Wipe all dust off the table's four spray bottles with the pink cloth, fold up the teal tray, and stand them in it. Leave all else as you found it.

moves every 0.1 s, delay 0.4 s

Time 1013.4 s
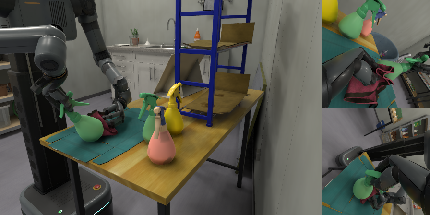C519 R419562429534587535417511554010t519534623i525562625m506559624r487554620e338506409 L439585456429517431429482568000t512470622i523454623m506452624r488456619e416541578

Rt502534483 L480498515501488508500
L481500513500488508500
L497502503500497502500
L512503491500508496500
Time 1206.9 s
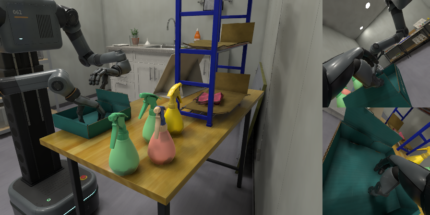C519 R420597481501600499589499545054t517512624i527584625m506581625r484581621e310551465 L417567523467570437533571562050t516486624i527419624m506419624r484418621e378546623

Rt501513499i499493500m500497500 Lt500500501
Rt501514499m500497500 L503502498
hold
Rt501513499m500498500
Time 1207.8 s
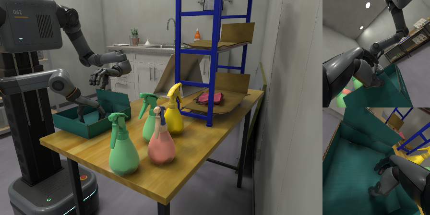C519 R420597481501600500589499545054t517511624i527584625m506579624r484581621e311551465 L417567522467570437533571562051t517487624i527419624m506419624r484418621e378546623

Rt500508500m500501500 L523505531e509492509
L523491528
Rt500509500 L525492521501499500500
L527503512501498500500
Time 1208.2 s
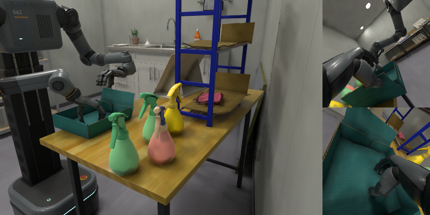C519 R420597481501600500589499545054t517511623i527584625m506579624r484581621e310551465 L424571533468570437533571562052t516488624i527419624m506419624r484418621e379545625

Rt500510500i500495500m500499500 L529519504500497501500
L531532498500496501500
L532538495501496500500
L531536494501496499500
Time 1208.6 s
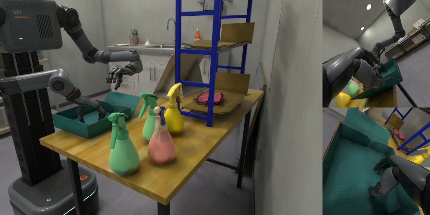C519 R420597481501600500589499545054t517511623i527584625m506579624r484581621e311551465 L434570545468571437532571563052t516488624i527419624m506419624r484418621e383542628

L516527489501497500500
L500516484501498500500
L491505481
L487498479
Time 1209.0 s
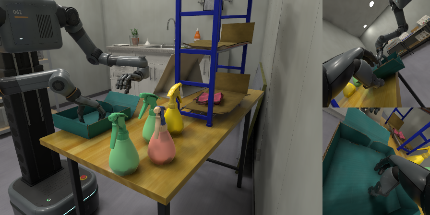C519 R420597481501600500589500545054t517511624i527584625m506579624r484581621e311551465 L446581546471570435529571564052t516488624i527419624m506419624r484418621e392544621

L484495473m500502501
Rt500509499i500496500m500501500 L484490470
L485486472e492502503
L484488473
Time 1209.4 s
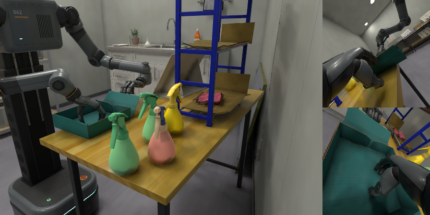C519 R420597481500600500589500545054t517511624i527584624m506579624r484581621e311551465 L449587541473570433527572564053t516488624i527419624m506417624r484418621e394546616

Rt500508500i500496500 L486491474
L487495475m500499500
Rt500507500i500497500 L489499478i500497501
L491502482
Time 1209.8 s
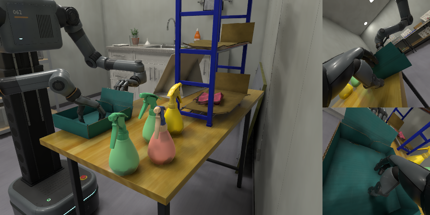C519 R420597481501600500589500545054t517511623i527584624m506579624r484581621e311551465 L441583530473571434527571565051t516488624i527419624m506420625r484418621e390547616

L492504485501500499500i501492501
L494507486503500498500i501491501
L495509488506502498500i501492500
L497509489507503498500i501494500
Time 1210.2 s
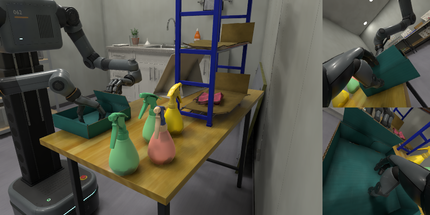C519 R420597481501600500589500545054t517511623i527584624m506579624r484581621e311551465 L435580520473571435527571565049t516488624i526425624m506419625r484418621e387549614

L499510491509504497500
L500510493510505495500i500499500
L501510494512506494500i500503500
L502510494514507493500i500504500
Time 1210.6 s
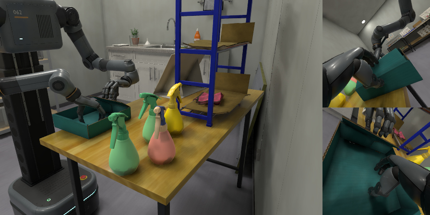C519 R420597481501600500589500545054t517511623i527584624m506579624r484581621e311551465 L432582515474574437529568568052t516488624i527418625m506419625r484418621e387549613

L503509496514507493500m500499501
L504509497513507493500
L503507498509504495500
hold
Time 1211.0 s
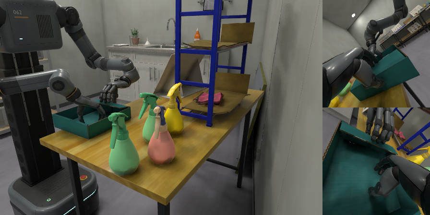C519 R420597481501600500589500545054t517511623i527584624m506579624r484581621e311551465 L431586513475585453540553575053t516488624i527416625m506420624r484418621e394547612

hold
hold
L500508495506500497500t500495500i500505500r500505500
L498513492512500493500
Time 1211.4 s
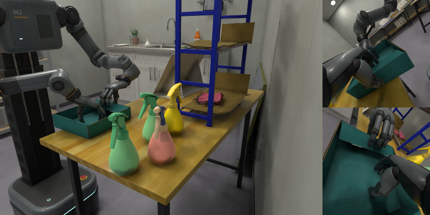C519 R420597481501600500589500545054t517511623i527585624m506579624r484581621e311551465 L432589513480593468550538578053t516488624i527419625m506418625r484418621e399546611

L499513494513500492500i500499500r500505500
L501511498512500492500t501500500i500498500r500505500
L502510500511500494500t501494499i500505499m500502499r500501500
L503509501509500495500r500501500
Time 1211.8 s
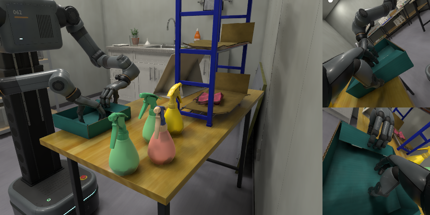C519 R420597481501600500589500545054t517511623i527584624m506579624r484581621e311551465 L432590512483595473551532580050t516485624i527421625m506418625r485421621e400545610

L504507501508500495500t500495499m500502499r500501500
L503506501507500496500t500496500i500505500m500502500
L503505501506500497500m500502500
L503505501505500498500i500504500m500502500r500501500
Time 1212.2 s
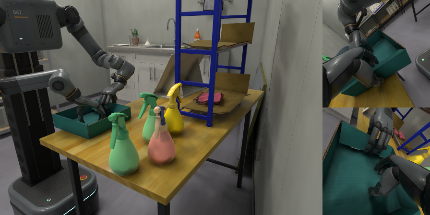C519 R420597481501600500589500545054t517511623i527585624m506579624r484581621e311551465 L431594512493599488553514584047t517483624i527420625m506419625r485424621e403545609

L503505500504500498500t500497500i500505500m500503500
L503504500r500501500
L503503500502500499500m500502500
L503503501502500499500r500501500
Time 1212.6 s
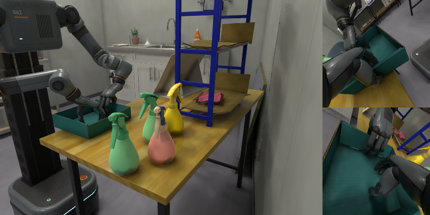C519 R420597481501600500589500545054t517511623i527585624m506579624r484581621e311551465 L432595513499600498554502584037t517477623i526424624m506422624r485425621e405544608

L503503501503500499500
Lr500501500
L503503501
L504503501501500500500r500501500
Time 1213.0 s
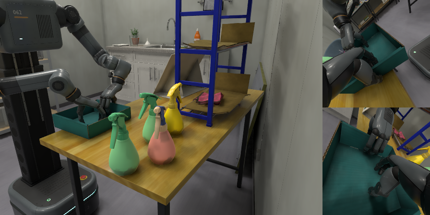C519 R420597481501600500589500545054t517511623i527585624m506579624r484581621e311551465 L432596513502600502554498584033t517475623i526426624m506424624r485425621e405544608

L503502501501500499500t500497500i500505500m500502500
L503502500
Li500506499m500503500r500501500
L502501499t500499499
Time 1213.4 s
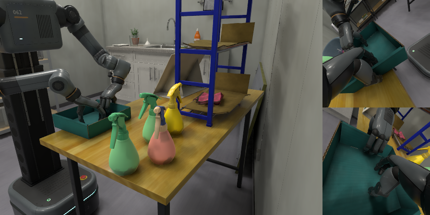C519 R420597481501600500589500545054t517511623i527585624m506579624r484581621e311551465 L432596513502600504554496584033t517475623i526426624m506424624r485426621e406543608

Lr500501500
Lt500498500i500505500m500502500
Lt500498500r500501500
hold
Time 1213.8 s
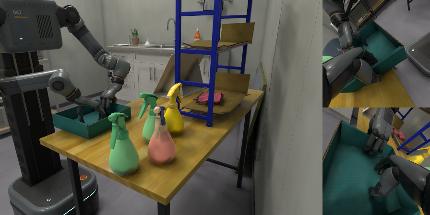C519 R420597481501600500589500545054t517511623i527585624m506579624r484581621e311551465 L433596514504600504554495584029t517472623i526428625m506426624r485427621e406543608

Lt500496499i499506499m500503500r500501500
L503502500t500495499i499507499r500501500
L503502501501500501500t500494498i499508498m500503499r500501500
L503502501502500500500t501493498i499508498m500503499r500502500
Lt501492498i499509498m500504499
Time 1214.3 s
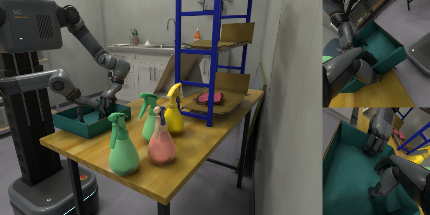C519 R420597481501600500589500545054t517511623i527585624m506579624r484581621e311551465 L432596513504600504554494584027t517472623i526429625m506428625r485428621e406543608

Lt501492498i499510498
Lt501491498r500502500
Lt501490498i499511498m500504499
L505502502t501489497r500502499
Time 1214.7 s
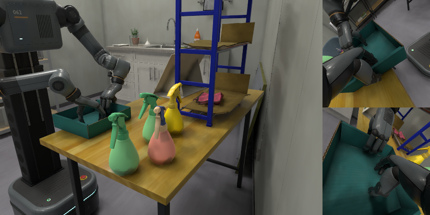C519 R420597481501600500589500545054t517511623i527585624m506579624r484581621e311551465 L432596514504600506554493584024t517470622i526430625m506429624r485430621e406543607

L506502505t501488497i499512497m500505499r500503499
L507501506500499501500t501487496i499513496m500506498
L507500506499499501500i499515496m500507498
Rt500507500 L507499506499500501500t502488496i499516496m500508498
Rt500506500i500495500 L506498505499500501500t502487496i499516496
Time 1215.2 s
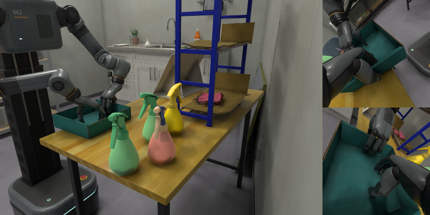C519 R420597481501600500589500545054t517511623i527585624m506579624r484581621e311551465 L433596514504600505554493584022t517468622i526430625m506429624r485430621e406543608

L505497504499500501500t502486495i499517495m500509497
Rt499503501 L505497503499500501500t502485495r500504499
Rt499502501i500497501m500500501 L505497503498500501500i499518495
R497517498t498500501 L505498503498500502500t502484494
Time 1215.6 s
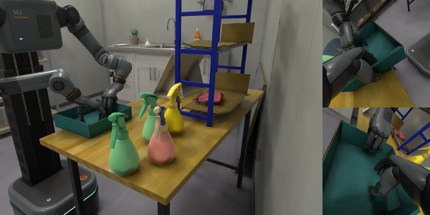C519 R420597481501600500589500545051t518514623i527585624m506580624r484581621e311551465 L434596516502600503554496584021t517467622i526430625m506429625r485430621e406543609

Rm500501501 L505497503t503483494i499518495
Rt498498500i500499500 L504496502499499501500t503481493i498519494m500509497r500504499
L504496502499499501500i498520494m500510497
Lt503479492i498521494
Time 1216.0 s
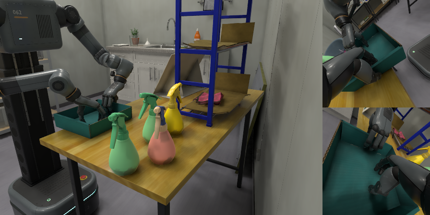C519 R420597481501600500589499545048t519516623i527583625m506580624r484581621e311551465 L434595516500600500554500584019t517466622i526431625m506430624r485431621e405543610

Lt503478491i498521493m500511497
Rt498498501 Li498522493r500504499
Lt504477490
L503498501t504476489i498523492m500511496
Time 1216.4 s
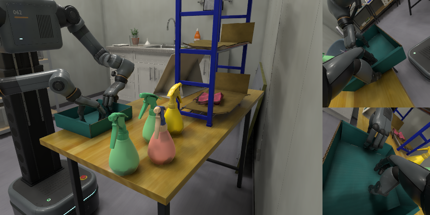C519 R420597481501600500589499545049t519516623i527583625m506579624r484581621e311551465 L434595516498600499553502584018t517465622i525431625m506431624r485431621e405543611

L503501500503500498500t504475489r500504499
L502504499506500496500t505474488i498523492m500512496
L501506498507500495500
Ri500499500 L502509498506500497500t505472487i498523492
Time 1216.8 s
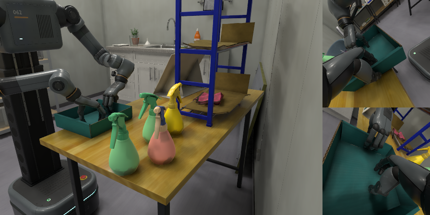C519 R420597481501600500589499545048t519516623i527583625m506580624r484581621e311551465 L434594516498600499553502584017t517465622i525432625m506431625r486432621e405543611

Rt498497500 L502511499
L502511500t505469486i498520493m500509497
L503510500t504469486r500502500
R497518497t498497501 L503508500502500500500
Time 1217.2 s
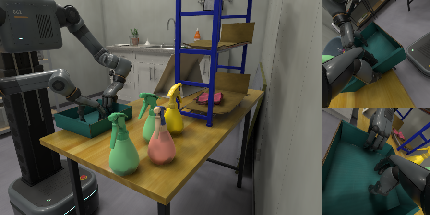C519 R420597481501600500589499545048t519517623i527583625m506580624r484581621e311551465 L434595516504600505554494584018t517468623i525434624m506433623r486434620e406542609

L502507500501500500500
L502506499500500501500
L503505500
R497519497 L503504501500500501500r500503500
R497518497 L504503502499500501500
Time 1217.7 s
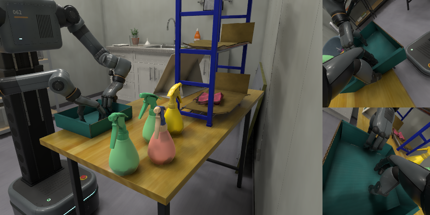C519 R420597481501600500590499545049t519516623i527583624m506580624r484581621e311551465 L434595515504600505554493584018t517468623i525435624m506433623r486435620e406542609

L504502502499500502500
L504501502499499502500r500504499
L504500501499499501500
L504499501499500501500
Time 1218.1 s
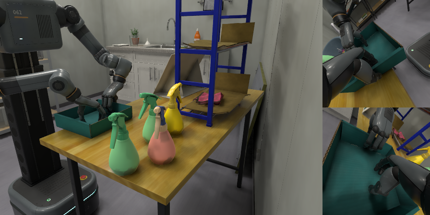C519 R420597481501600500589499545048t519516623i527583624m506580624r484581621e311551465 L434595516503600504554495584016t517467623i525435624m506434623r486435620e406542609

L504498501498500501500t504471487i498522492m500510497r500505499
L503497500498500501500
L503496500498500501500
Li498521492m500509497r500505498
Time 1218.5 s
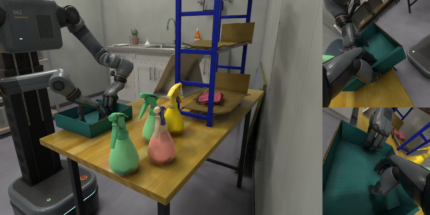C519 R420597481501600500589499545048t519516623i527583624m506580624r484581621e311551465 L434595517500600501554499584013t517464622i525435624m506434623r486435621e406542610

Lt505475488m500507498r500503499
hold
Lt505473487i498519492m500508497r500502500
L501497498500500501500
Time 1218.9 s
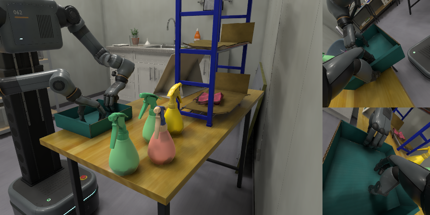C519 R421597481501600500589499545048t519516623i527582624m506579624r484581621e311551465 L435595517499600499554502584004t516460621i525440624m506439623r486439620e405542611

L502495499497500503500
L502494500494500504500
L502493500495500503500t505472486i498520492m500509497r500503499
L502493499497500502500
R496519497 L502497498502500499500
R495519497 L501502498506500497500t505471486i498522491m500510496
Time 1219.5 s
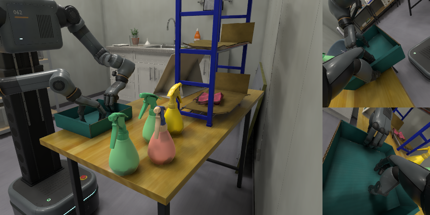C519 R421596481501600500589499545048t519515623i527582624m506579624r484581621e311551465 L435594517497600495554506584004t517460622i525441624m506440623r486439620e404542612

R496518497 L501504498508500495500
R496517497 L501506498508500495500
L501507498508500495500
L501510499508500495500
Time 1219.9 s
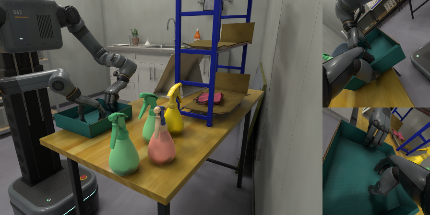C519 R421596481502600501589498545048t519515623i527582624m506579624r484581621e310551465 L435593517495600493554508584003t516460622i525441625m506440624r486439620e404542612

R497517498 L501511499507500496500
R497518498 L502512500506500497500
hold
Lt505468484i498519491m500508497r500502500
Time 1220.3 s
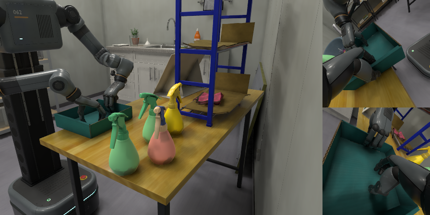C519 R420597481501600499590499545048t519517623i527583624m506580624r484581621e311551465 L435595517504600505554494584003t516461623i524442625m506441624r486440620e407542609

hold
hold
L503508503495500505500
L504505504488500510500
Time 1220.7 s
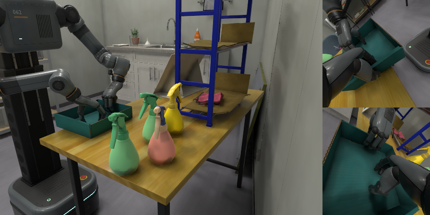C519 R420597481501600499590499544048t519517623i527583624m506580624r484581621e311551465 L435595517508599510553487584003t516462623i524442625m506442623r486441620e408542608

L504502503488500509500r500503499
L503499502493500506500
L503496501496500504500
L502494500
L502492500498499502500t505471485i498521491m500510495r500505498
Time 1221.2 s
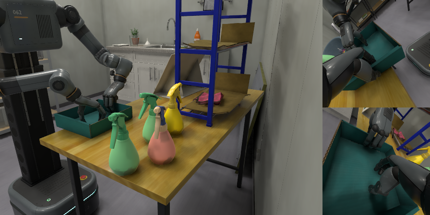C519 R421597481501600499590499544048t519516623i527583624m506580624r484581621e311551465 L435595517499600498554502584003t516461623i525442624m506441624r486440620e405542612

L502493500
L502497499502500499500
R495519497 L501501498506500496500
L501505498507500495500
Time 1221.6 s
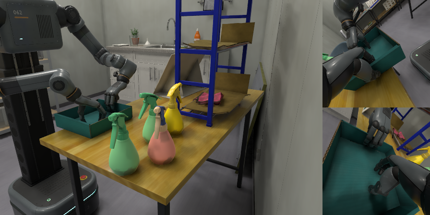C519 R421596481501600500590499545048t519515623i527582624m506579624r484581621e311551465 L435594517495600493554509584003t516460622i525441625m506440625r486440621e405542612

L501507499508500495500
L501507499508500495500
L501510499508500495500
L501511500507500496500
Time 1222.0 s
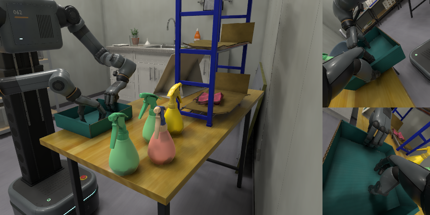C519 R421597481501600500590499545048t519516623i527583624m506579624r484581621e311551465 L435594517498600497554503584003t516460622i525441625m506440624r486440621e406542611

L502512501506500498500
R497518498 L502512501
L502512501503499500500t505469484m500508497r500502499
hold
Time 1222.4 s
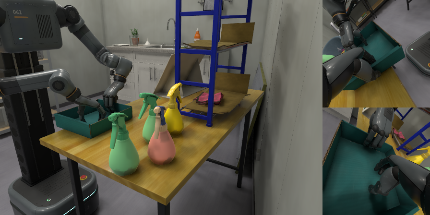C519 R420597481501600499590499544048t519517623i527583624m506580624r484581621e311551465 L435595517506600507554491584003t516461623i525442625m506441623r486441620e408541609

hold
L503512502
R497515498 L503511503501500501500
R497496497t498495500i500500501m500502500r500502500 L504510506497499504500
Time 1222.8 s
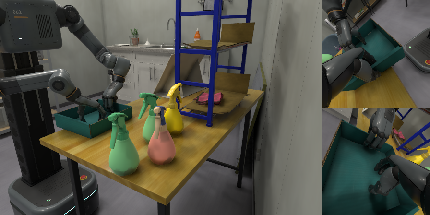C519 R420597481501600499590499544048t519517623i527583624m506580624r484581621e311551465 L435595517508599510553487584003t516462623i524442624m506441623r486441620e408541609

R498474497t498491500i500502500m500505500r500504500 L506508508493499506500
R502453498t499491500i500504500m500506500r499506500 L504506507494499505500
R502448498500500500500 L500505503497500503500
R500453489500504500500 L498504501498500502500
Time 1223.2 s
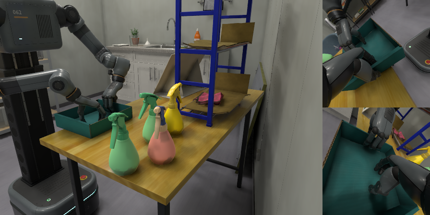C519 R420597481500600499590500544049t518517623i527583624m506581624r484581621e310551465 L435595517507599509553488584003t516462623i524442624m506441623r486441620e408541610

R498460477501508499500 L499504500499500502500
R496467465501511499500 L503504497
R495472457500514499500 L509503493
R495474454500515499500e496497494 L517504488
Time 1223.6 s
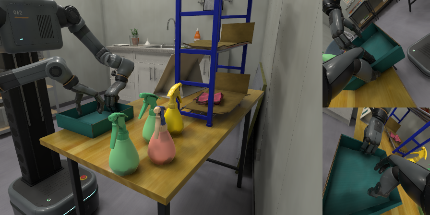C519 R420578480500600500590500544063t516507623i527587625m506587624r484587621e312549460 L436595517501600501553499585003t516461622i525442625m506441624r486440620e406541612

R495475454500515499500 L523504485500501501500
R496474455500515498500 L525504483
R496474454500515498500 L526504483500501500500
R495475454500515499500 L525504483
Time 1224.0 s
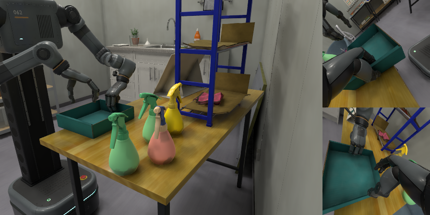C519 R418565467502600500595498530064t516506623i527587625m506587624r484587621e310548457 L438595516500600500553500585003t516461622i525442625m506441624r486440620e408541610

R496476458500514499500 L525504483
R498485474500509499500 L525504483
R499496491 L525504483500501500500
R500500499 L525504483
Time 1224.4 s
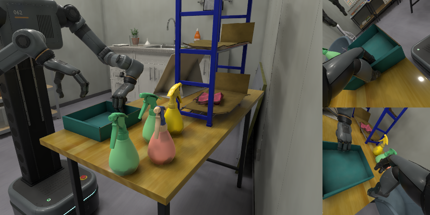C519 R416552445505600500600495505064t516506623i527587625m506587624r484587621e310545453 L449595508500600500554501584003t516461622i525442625m506441624r486440620e416539597

R501500500 L525504484500501500500
L520504487
L514504491
L507504496
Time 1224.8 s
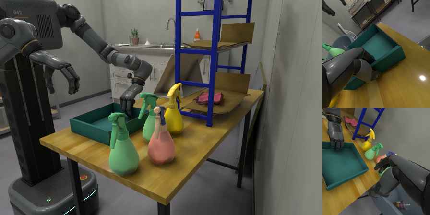C519 R415547435506600500600494494064t516506623i527587625m506587624r484587621e311544451 L459595501499600500555501583003t516461622i525442625m506441624r486440620e421536588

hold
hold
hold
hold
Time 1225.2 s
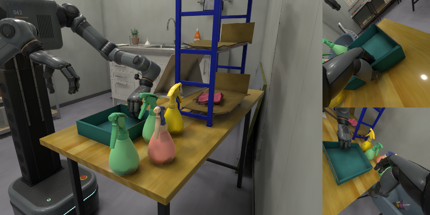C519 R415547435506600500600494494064t516506623i527587625m506587624r484587621e311544451 L468595494499600500556501583003t516461622i525442625m506441624r486440620e425531575

hold
R500500500
R499500501
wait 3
L501505501502500500500t503482493i499512496m500505498r500502500
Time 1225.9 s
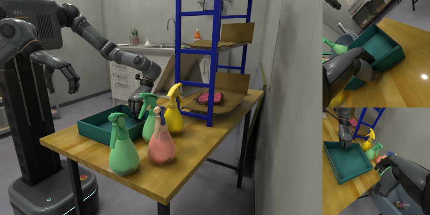C519 R415547435506600500600494494064t516506623i527587625m506587624r484587621e310544451 L468595494500600499556501583003t516461622i525442625m506441624r486440620e425531575

L501506502502500499500t500498500i500501500m500501500r500501500
L501506501501500500500t500501500i500499500m500499500r500499500
L500505501500500501500t500501500i500499500m500498500r500498500
L499504500t500501500i500498500m500498500r500497500
L498502499t500502500i500498500m500497500r500497500
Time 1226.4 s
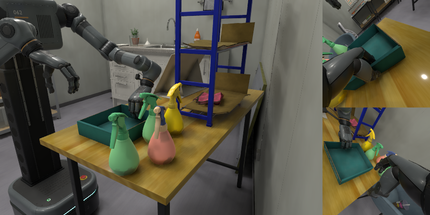C519 R414546436506600500600494494064t516506623i527587625m506587624r484587621e310544451 L468595494500600500556500583004t516461622i525441625m506441624r486440620e425531575

L498499499t500510500i501492499m500492500r499492500
L499496500t501518500i501488499m500487500r499487501
L500491500t501520500i501484499m500484500r499485501
L500487500t501515500i501487500m500487500r499487500
